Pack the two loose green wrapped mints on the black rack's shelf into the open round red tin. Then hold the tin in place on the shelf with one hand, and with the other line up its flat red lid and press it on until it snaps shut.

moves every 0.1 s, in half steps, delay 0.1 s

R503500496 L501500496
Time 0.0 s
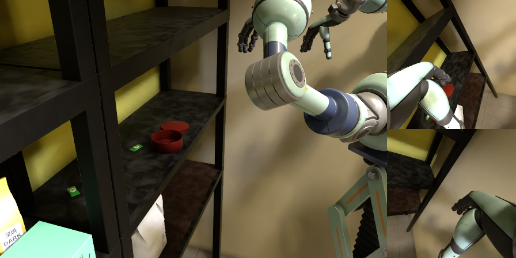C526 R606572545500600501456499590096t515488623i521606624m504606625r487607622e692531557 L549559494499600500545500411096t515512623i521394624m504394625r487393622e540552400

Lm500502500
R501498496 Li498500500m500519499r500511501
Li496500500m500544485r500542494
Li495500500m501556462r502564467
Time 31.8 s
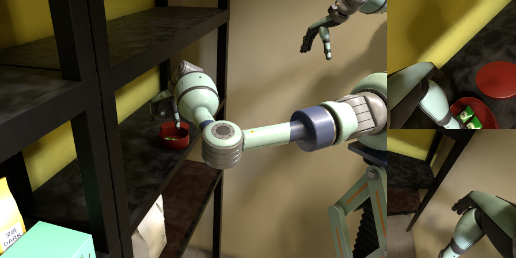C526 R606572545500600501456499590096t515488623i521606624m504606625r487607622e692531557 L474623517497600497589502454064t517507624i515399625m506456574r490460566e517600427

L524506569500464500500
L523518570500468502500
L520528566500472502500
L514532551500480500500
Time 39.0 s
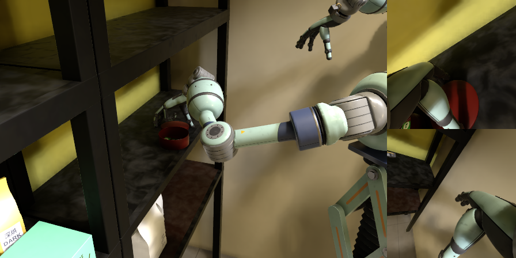C526 R607572545500600501456499590096t515488623i526630610m504634618r488602622e693531558 L480639542497600497599502490096t514520620i522389622m503385624r490460566e519615460

Ri501510491 Lm503500501
Ri501508491 Lm502502500
R501498496
R501498494i500504494 Lm500501499
Ri500505494 Lm498502499
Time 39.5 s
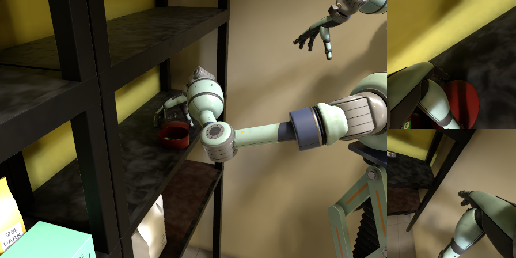C526 R607572545500600501456499590096t515488623i527641600m504634618r488602622e693531557 L480639542497600497599502490096t514520620i522389622m505384624r490460566e519615460

Lm497502499
Lm496503500
Ri500501499
Lt501490504i502508503m504511502
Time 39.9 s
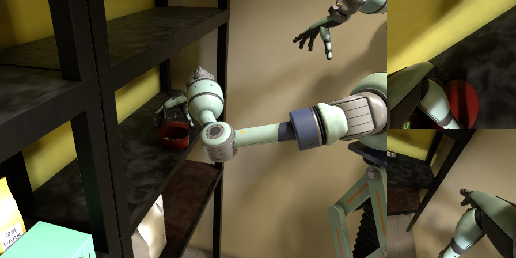C526 R607572545500600501456499590096t515488623i527646594m504634618r488602622e693531557 L480639542498600497599502490096t514520620i522389622m502386623r490460566e519615460

Lt501488504i502510503m505512502
hold
R501498496 Lt500497501i501500500m501507501
Lm500507501
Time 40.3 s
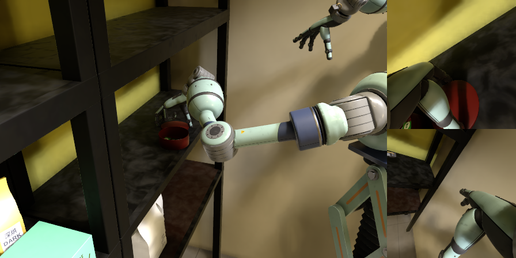C526 R607572545500600501456499590096t515488623i527646595m504634618r488602622e693531557 L480639542497600497599502490096t515515622i524397625m506395625r490460566e519615460

Li500499500
Lt500491503m500502501
Lt500486504i500502501m500504501r500500499
Lt500484504i500505501m500505501r500500497
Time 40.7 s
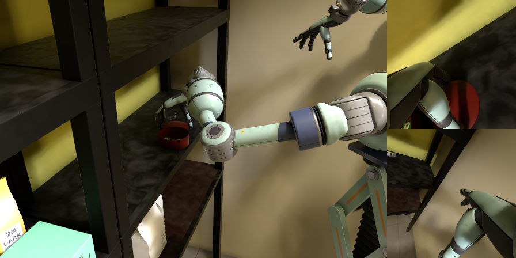C526 R607572545500600501456499590096t515488623i527646595m504634618r488602622e692531557 L480639542497600497599503490096t515515622i524396625m506396625r490460566e519615460

Lt500486504m500507501
L500504498t500488503r500500497
Li499504501r500500497
hold
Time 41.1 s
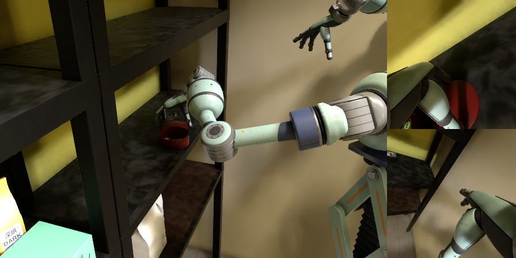C526 R607572545500600501456499590096t515488623i527646595m504634618r488602622e692531557 L480639542497600497599502490096t514514622i524397625m506396625r490460563e519615460

Lt501486504r500500497
hold
hold
Lt501492503i501498500m498504501r500499499
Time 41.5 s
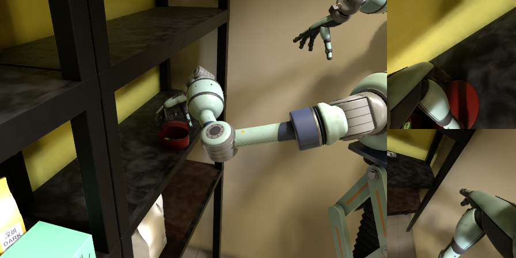C526 R607572545500600501456499590096t515488623i527646595m504634618r488602622e692531557 L480639542497600497599503490096t514514622i524397625m506396625r490460559e519615460

hold
Li502498500
Lt500492503i502498500
Li502498499
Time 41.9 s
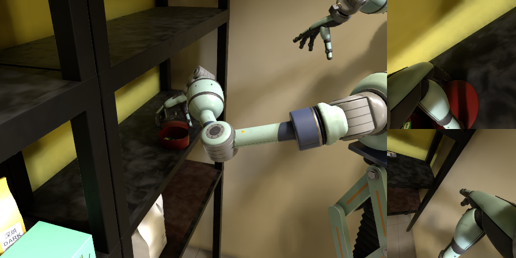C526 R607572545500600501456499590096t515488623i527646595m504634618r488602622e692531557 L480639542497600497599503490096t515514623i525395624m505395625r490459558e519615460

Li501496498
Li500497499m500505500
Li498498499
Li498498499
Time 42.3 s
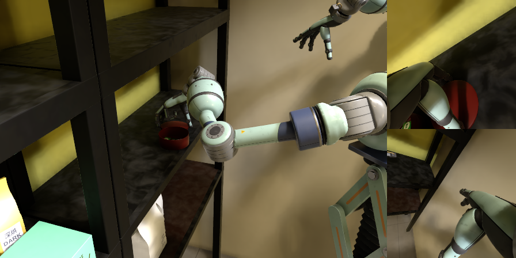C526 R607572545500600501456499590096t515488623i527646595m504634618r488602622e692531557 L480639542497600497599502490096t514513623i526393624m504395625r490459558e519615460

Lt499493502i499496498m500506501
hold
Li501496498m500505501
R497500495 L501502496i501497499
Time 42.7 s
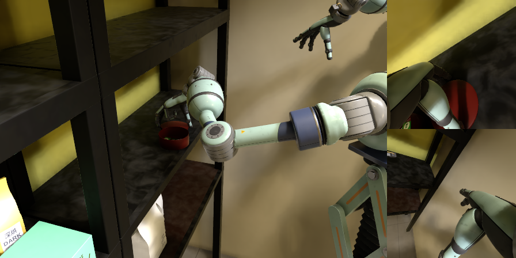C526 R607572545500600501456499590096t515488623i527646595m504634618r488602622e692531557 L480639542497600497599502490096t514513623i524389622m504395624r490459558e519615460

R480506489493502503500 L501496496
R457514479485502508500 L501488496
R432524467478504513500 L499474496
R417530461471504518500 L501460496
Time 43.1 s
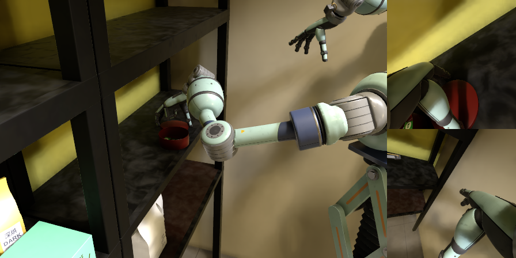C526 R598575541495599491457506590096t515488623i527646595m504634618r487602622e686533558 L480636542498600497599502490096t514513623i525387621m504394625r490459558e519614461

R410532457469504519500 L501448492
R408534457467504519500 L501442482502500500500
R408534455467506519500 L497452457
R408534455467506519500e436554510 L492466434504500499500
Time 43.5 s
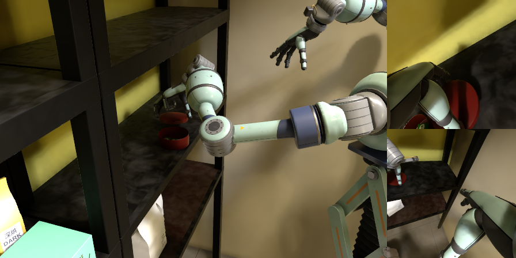C526 R578582532482593469458521588096t515488623i527646595m504634618r487602622e672541560 L480626539497600498599502490096t514513623i525387621m504394625r490459558e518611459

R408536455466506521500 L489478417506498499500
R412536456466506521500 L490486411506498499500
R421536461466506521500e452562511 L492490412506498499500
R426536468466506521500e463550506 L491490414507498497500e499478429
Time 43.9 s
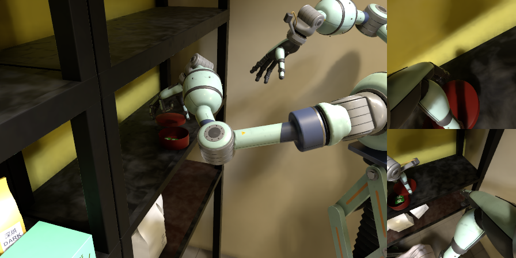C526 R561588524470582451458535584096t515488623i527646595m504634618r487602622e663548560 L478623524497600501599503490096t514513623i525387621m504394625r490459558e516609446

R436536472466506521500e468552509 L492490420
R442534473466506521500e469564515 L492490424504498499500
R445536475466506521500e471574518 L492494434506498499500
R449536476466506521500 L493494444
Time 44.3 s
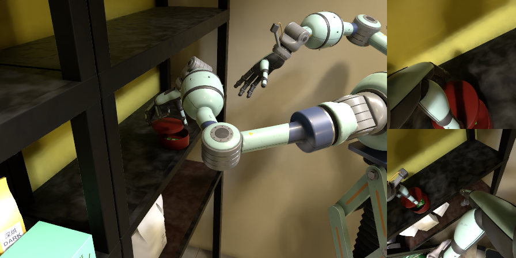C526 R547595518457562434455548575096t515488623i527646595m504634618r487602622e656557560 L476621509498600505600502492096t514512623i525387621m504394625r490459558e517601426

R453534478464506521500 L497498455
R456534481465506519500 L497496467502500500500
R462536482467506519500 L499498480
R465536480466506521500
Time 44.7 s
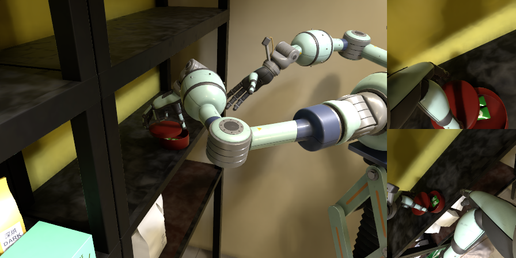C526 R535603513446534423449560562096t515488623i527646595m504634618r487602622e650574563 L476620502498600507600502492096t514512623i525387621m504394625r490459558e521591414

R467534481466506521500
R469534481465504519500
R473534480465504519500
R475534482467506519500
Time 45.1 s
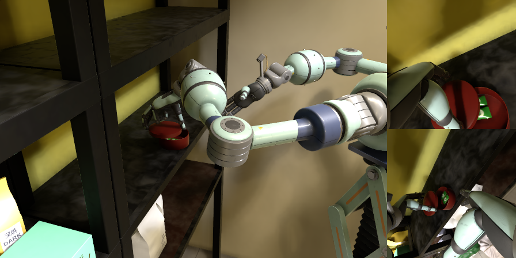C526 R527609509441506419442566547096t515488623i527646595m504634618r487602622e648591563 L476620502498600507600502492096t514512623i525387621m504394625r490459558e521591414

R479534480467506519500e492604485
R481534479467506519500e490614474
R483532477467506519500e493606468
R485528479469504517500e491584464
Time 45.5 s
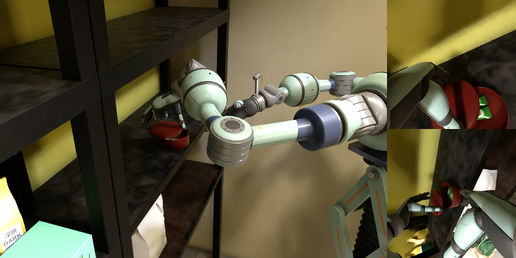C526 R521616507440479423434567533096t515488623i527646595m504634618r487602622e646612558 L476620502498600507600502492096t514512623i525387621m504394625r490459558e521591414

R489520480473502514500
R492512485482504511500e492538474
R500504486491504507500e496522485
Re501520492
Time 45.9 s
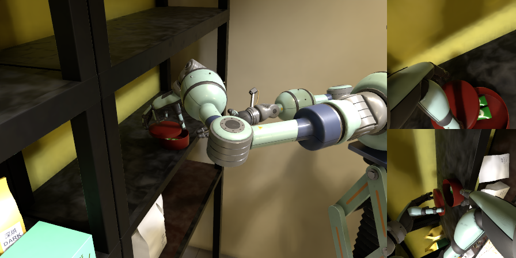C526 R518619506441463428429565525096t515488623i527646595m504634618r487602622e644619554 L476620502498600507600502492096t514512623i525387621m504394625r490459558e521591414

hold
hold
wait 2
R512492488
R514492488
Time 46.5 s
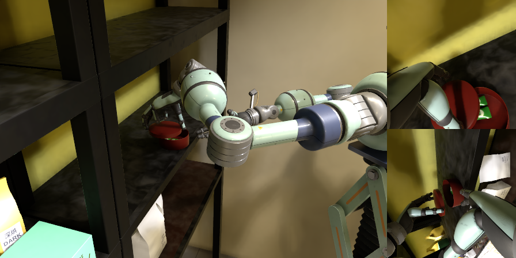C526 R518620506441463428428565525096t515488623i527646595m504634618r487602622e643618554 L476620502498600507600502492096t514512623i525387621m504394625r490459558e521591414

hold
hold
hold
R497500481504502501500
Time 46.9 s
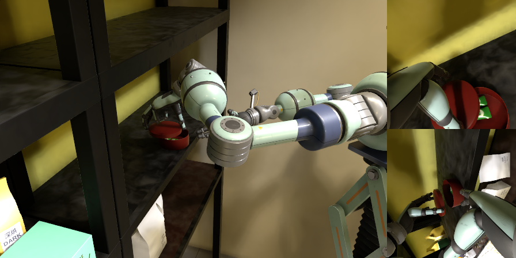C526 R518619506441463428428565525096t515488623i527646595m504634618r487602622e643618554 L476620502498600507600502492096t514512623i525387621m504394625r490459558e521591414

R483506479508502501500
R477508476510502502500e481540454
R479508480510502502500e480526460
R485506481508502501500e483518467
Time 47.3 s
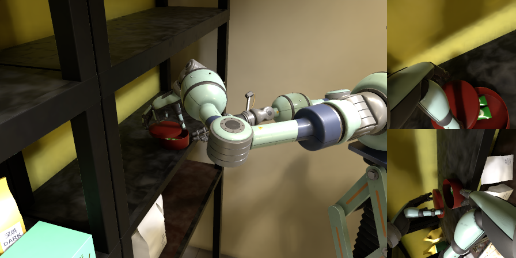C526 R512622504441466426428563529096t515488623i527646595m504634618r487602622e639621547 L475620502498600507600502492096t514512623i525387621m504394625r490459558e521591414

R492502487506502501500e488522472
R499496492e495520479
Re500520486
hold
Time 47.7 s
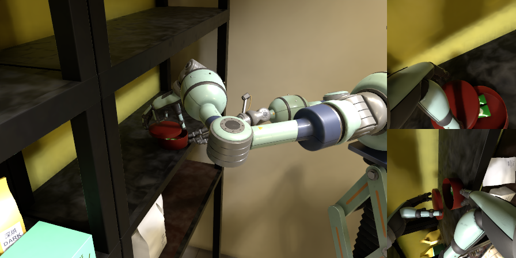C526 R510623503441468426428562531096t515488623i527646595m504634618r487602622e638622545 L476620502498600507600502492096t514512623i525387621m504394625r490459558e521591414

hold
L506500503
L510502512
L517506521
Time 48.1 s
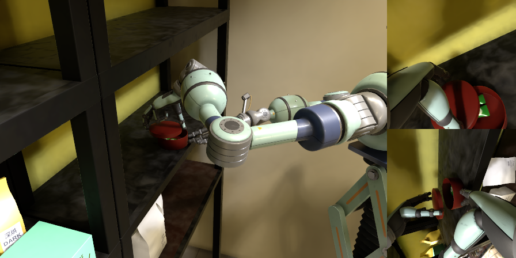C526 R510624503441468426428562531096t515488623i527646595m504634618r487602622e638622545 L476620503498600507600502492096t514512623i525387621m504394625r490459558e520592415

L520508525
L520510527502500498500
L518510525
L514512514
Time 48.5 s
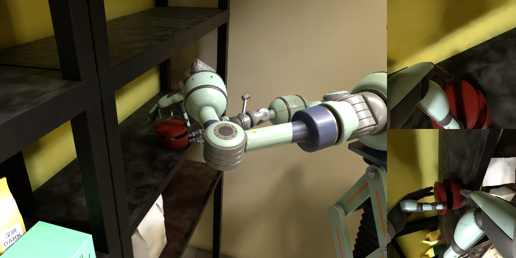C526 R510624503441468426428562530096t515488623i527646595m504634618r487602622e638622545 L480622509499600507600501492096t514512623i525387621m504394625r490459558e519597421

L509516506
L504516499
L501514494
L499512494
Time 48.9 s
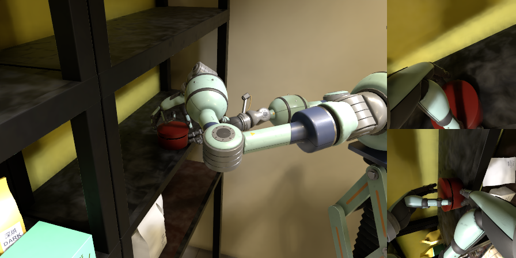C526 R510624503441468426428562531096t515488623i527646595m504634618r487602622e638622545 L481625511499600508600502492096t514512623i525387621m504394625r490459558e518600423

L501512494
L501512494
L501510494
hold
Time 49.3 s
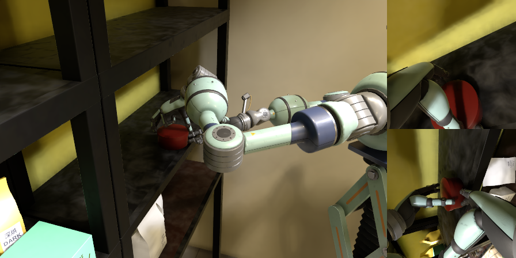C526 R510624503441468426428562531096t515488623i527646595m504634618r487602622e638622545 L481628511499600507600502492096t514512623i525387621m504394625r490459558e518600422

hold
hold
Lt499507497i498498499m500501500
Lt499508497m500501500
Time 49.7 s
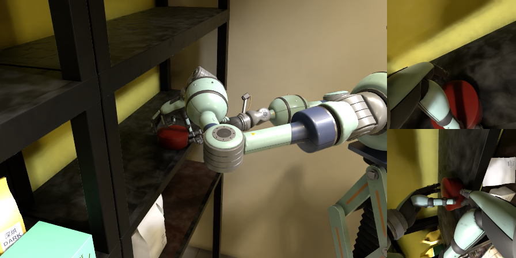C526 R510624503441468426428562531096t515488623i527646595m504633618r487602622e638622545 L481628511499600508600502492096t514513623i525387621m504394625r490459558e518600422

Lt500508497m500501500
Ri500501498m501500499 Lt499504498i499498499m500501500
Ri501503495 Lt500499500
Ri501504494m501500500 Lt500498501
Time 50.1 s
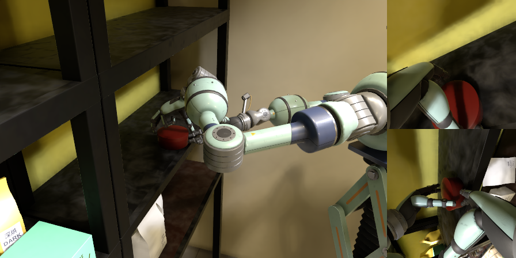C526 R510624503441468426428562531096t515488623i527645595m504633617r487602622e638622545 L481628511499600508600502492096t513521619i523384620m504394624r490459558e518600422

hold
Ri501504494m500500501
Ri500500499
Ri500498503m499501500
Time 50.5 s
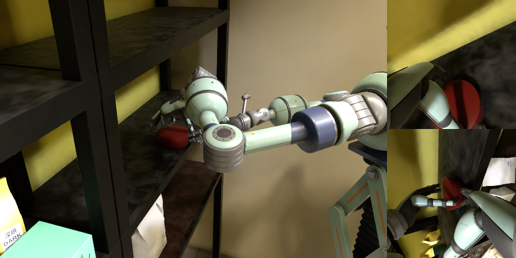C526 R510624503441468426428562531096t515488623i528649590m504633618r487602622e638622545 L481628511499600508600502492096t513518621i523384620m504394624r490459558e518600422

Ri499498503
Ri500500499
Ri500502497m501500499
Ri500503495m502500498 L499500496
Ri500504493 L495500495
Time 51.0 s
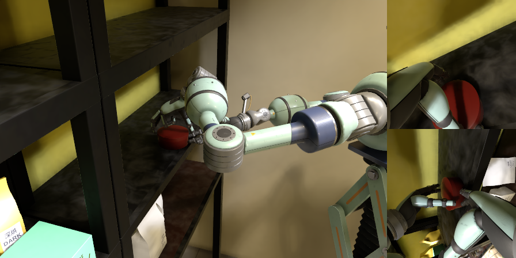C526 R510624503441468426428562531096t515488623i527647593m504633617r487602622e638622545 L481628511499600508600502492096t513519621i523384620m504394624r490459558e518600422

Rm501500500 L497492495
Ri500501499m499500501 L499484494
Ri500499501m499500501 L501480494500500498500t500499500m500499500
Ri500498502 L499482492
